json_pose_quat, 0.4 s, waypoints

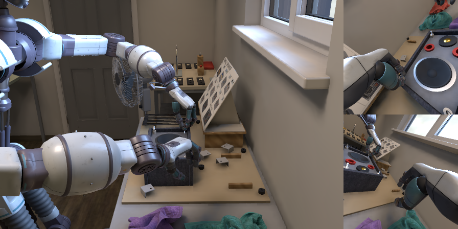R 680 -261 1036, 31 34 -89, 59 66 46, 40, tips 21 27 153, 33 88 155, 9 88 155. L 681 173 1002, 0 0 -100, -86 52 -1, 2, tips 20 -45 153, 34 -70 155, 8 -66 154. Base. Camera 657 -1185 1588, -2 93 -37, 100 1 -3
{"right": {"position": [0.680, -0.261, 1.036], "rotation": [0.087, 0.348, 0.907, 0.222], "gripper": 0.040, "thumb": [0.021, 0.027, 0.153], "index": [0.033, 0.088, 0.155], "middle": [0.009, 0.088, 0.155]}, "left": {"position": [0.681, 0.173, 1.002], "rotation": [0.000, -0.491, 0.871, -0.003], "gripper": 0.002, "thumb": [0.020, -0.045, 0.153], "index": [0.034, -0.070, 0.155], "middle": [0.008, -0.066, 0.154]}, "base": [0.000, 0.000, 0.000]}

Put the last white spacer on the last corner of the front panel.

{"right": {"rotation": [0.083, 0.346, 0.909, 0.219], "index": [0.034, 0.089, 0.155]}, "left": {"position": [0.682, 0.172, 1.001], "gripper": 0.006, "thumb": [0.021, -0.043, 0.153], "index": [0.034, -0.072, 0.155], "middle": [0.008, -0.068, 0.153]}}
